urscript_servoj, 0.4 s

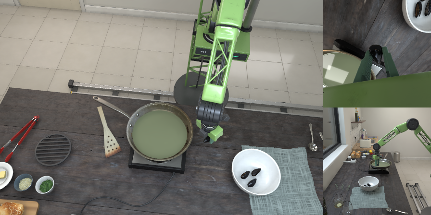R joints 2 39 92 10 52 30, 900 -2 172, -3 14 -99, 64 76 9, 28. Torso joints 670. Base. Camera 1493 -144 1255, -55 -8 -83, -17 98 3
servoj([0.0431, 0.6810, 1.6033, 0.1826, 0.9059, 0.5321])
rq_move(186)
set_torso([0.670])
set_base([0.000, 0.000, 0.0000])

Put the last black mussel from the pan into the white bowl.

servoj([-0.0687, 0.7308, 1.5221, 0.2401, 0.8750, 0.6116])
rq_move(236)
set_base([0.000, 0.000, 0.0003])
